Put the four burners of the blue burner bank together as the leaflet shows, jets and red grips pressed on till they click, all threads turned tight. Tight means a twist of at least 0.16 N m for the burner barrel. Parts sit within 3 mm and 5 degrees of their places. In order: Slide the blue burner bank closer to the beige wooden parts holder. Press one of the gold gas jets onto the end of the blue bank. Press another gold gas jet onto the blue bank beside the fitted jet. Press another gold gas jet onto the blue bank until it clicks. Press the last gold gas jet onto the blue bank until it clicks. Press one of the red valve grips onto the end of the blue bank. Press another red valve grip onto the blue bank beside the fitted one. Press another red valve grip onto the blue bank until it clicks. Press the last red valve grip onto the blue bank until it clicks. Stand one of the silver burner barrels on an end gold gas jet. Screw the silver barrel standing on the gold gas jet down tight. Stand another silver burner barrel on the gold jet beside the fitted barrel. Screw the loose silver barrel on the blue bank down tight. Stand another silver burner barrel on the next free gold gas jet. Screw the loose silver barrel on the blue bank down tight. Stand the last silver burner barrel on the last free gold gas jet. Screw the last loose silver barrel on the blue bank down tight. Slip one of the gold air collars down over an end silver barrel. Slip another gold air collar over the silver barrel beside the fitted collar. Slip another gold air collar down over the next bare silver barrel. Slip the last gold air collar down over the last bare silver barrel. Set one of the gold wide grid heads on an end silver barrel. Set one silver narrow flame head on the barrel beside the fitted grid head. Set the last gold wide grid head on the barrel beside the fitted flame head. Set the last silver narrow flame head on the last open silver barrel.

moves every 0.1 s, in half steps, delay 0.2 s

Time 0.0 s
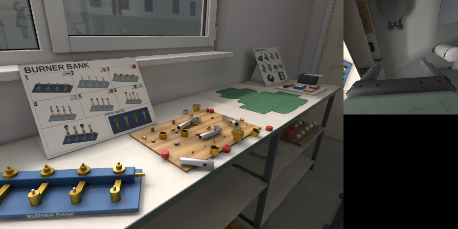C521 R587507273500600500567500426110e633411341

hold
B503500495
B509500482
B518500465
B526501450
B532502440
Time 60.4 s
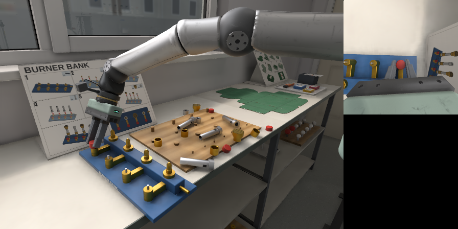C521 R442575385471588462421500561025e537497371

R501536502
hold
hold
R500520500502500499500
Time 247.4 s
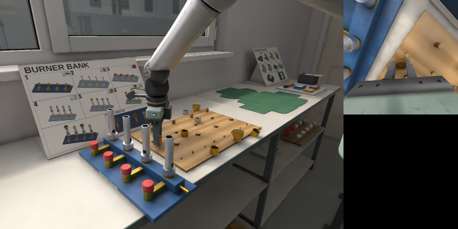C521 R489577403499600500512500599026e544462358

R455394493502462499500
R437406492500446500500
R423424488500434500500
R416446487500430500500
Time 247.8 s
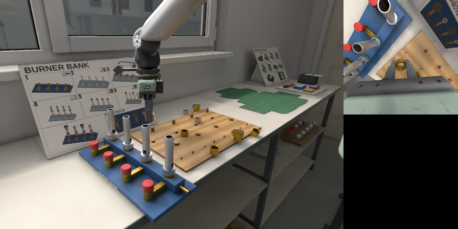C521 R479555401500600500484500599026e547456357

R415464485500428500500
R423480488498434501500
R433492490499446503500
R450500493501460502500
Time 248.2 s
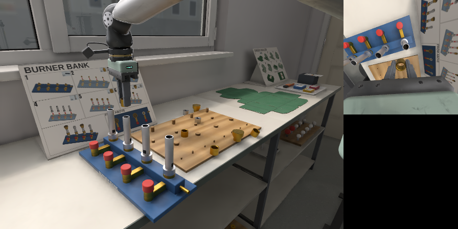C521 R461546398501600500435501576026e542468363

R471508496500476500500
R488510499498490501500
hold
R499500498
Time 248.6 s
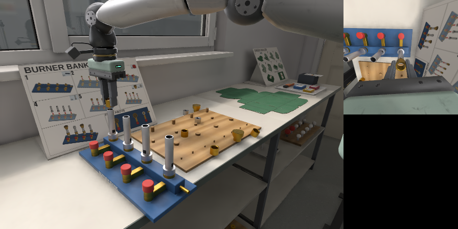C521 R454547398500600499421501561026e539481367

hold
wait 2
R499504498
R499508498
R501514497
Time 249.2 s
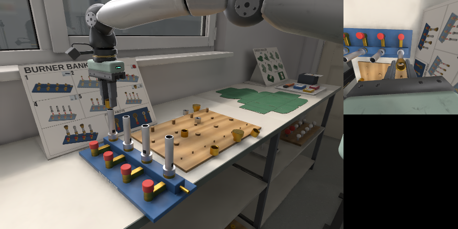C521 R454547397500600499421500561026e539481367

R502522499
R500532500
R500544500
R500550500
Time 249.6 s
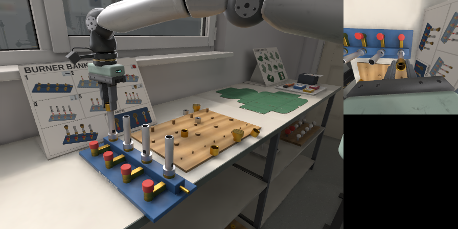C521 R454551397500600499421500561026e538482366

R500554500
R500554500
R500546500
R500534500
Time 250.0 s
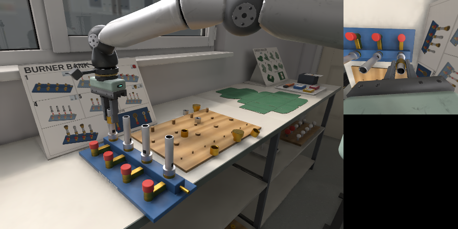C521 R454563397500600499421500561026e537487366

R500522500
R500510500
hold
hold
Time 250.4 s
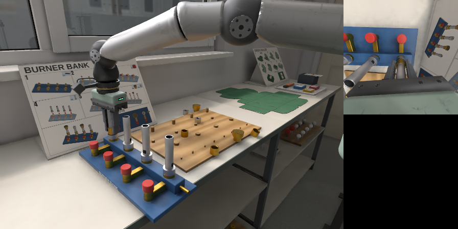C521 R454570397500600499421500561026e537490367

R500502500500500500514
hold
hold
hold
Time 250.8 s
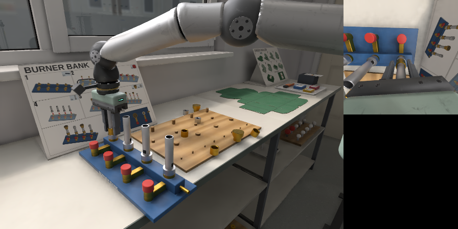C521 R454570397500600499421500561040e537491367

R498492501
R498476501
R501450502
R502420499
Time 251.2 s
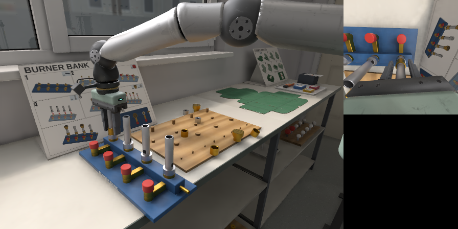C521 R454568397500600499421500561040e537490367

R511404504500494500500
R530406512500484500500
R558430524500472500500
R587462534500456500500
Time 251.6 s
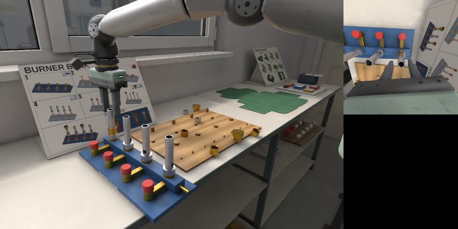C521 R457548398500600499417500556040e540475365

R605490543502446499503
R609504543502446499500
R609516543499446498500
R606524542499446498500
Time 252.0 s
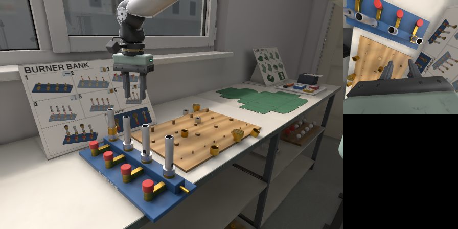C521 R479544407499600500403499522043e552451366

R602536542499448498500
R598550538501450497500e540474543
R585566535502454499500e529490546
R569580529500464500500
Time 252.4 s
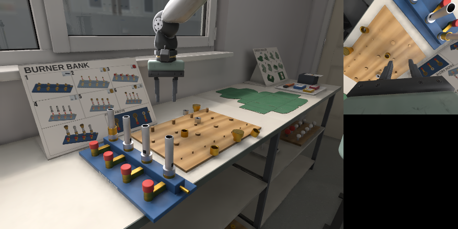C521 R501552416500600500402500482043e563441374

R548586517499476498500
R525580510499488498500
R509562505500496500500
R503540501
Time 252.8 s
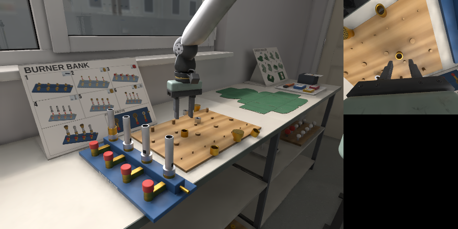C521 R513570421500600500407500463043e562446383

R499520498
R499508498
hold
hold
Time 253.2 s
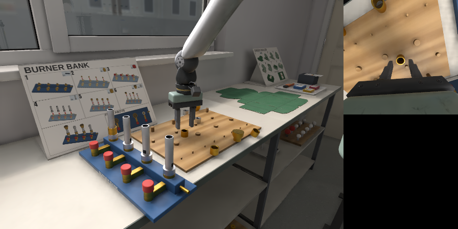C521 R513576421500600500407500462043e561450384

hold
hold
R500510500
R500520500
R500526500
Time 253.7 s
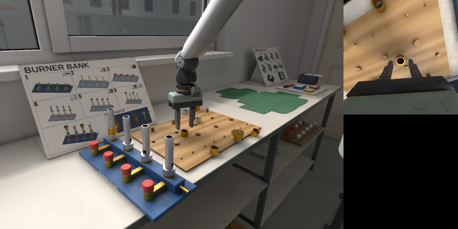C521 R513577421500600500407500462043e560450384

R502528499
R500524500
R500516500
hold
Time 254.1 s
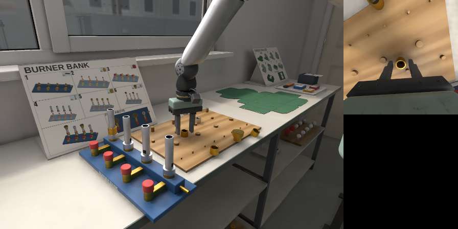C521 R513582421500600500407500462043e558454386

hold
hold
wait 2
R500500500500500500460
R500500500500500500460
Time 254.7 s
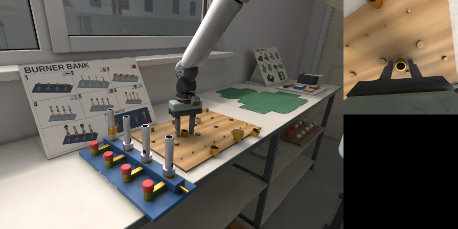C521 R513583421500600500407500462043e558454386

R500500500500500500460
hold
R500492500
R500476500
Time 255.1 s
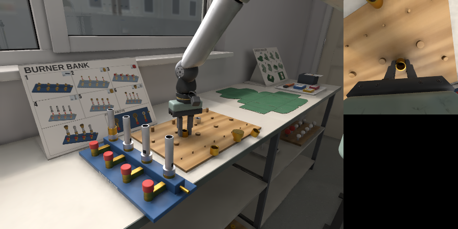C521 R513583421500600500407500462026e558454386

R496450495
R488420488
R473404475
R456404463
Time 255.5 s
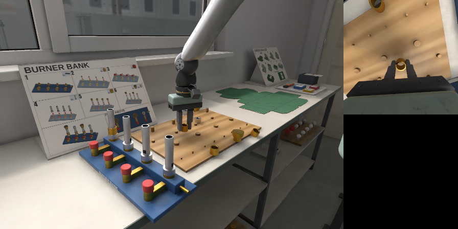C521 R512572419500600500407500462026e561447382

R441414450
R431430440
R424444432
R417456427
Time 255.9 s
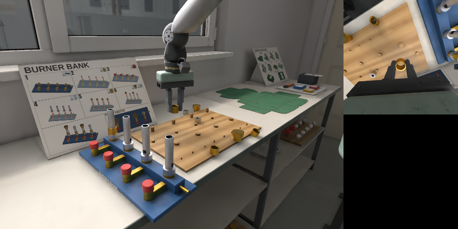C521 R500553409500600500407500462026e562441372

R414468426
R414480426
R421490431
R434500441
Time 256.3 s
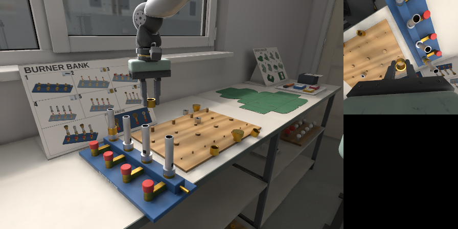C521 R481545392501600500407500462026e555445363

R452508459
R474514479
R489512492
R496504497
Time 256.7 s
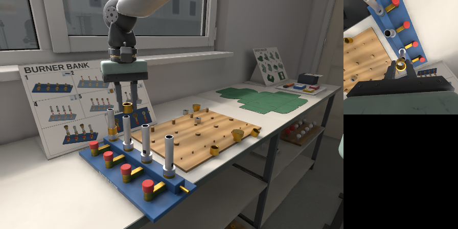C521 R470547383501600500407500462026e549452359

hold
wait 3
R501504502
R501508502
R501516502
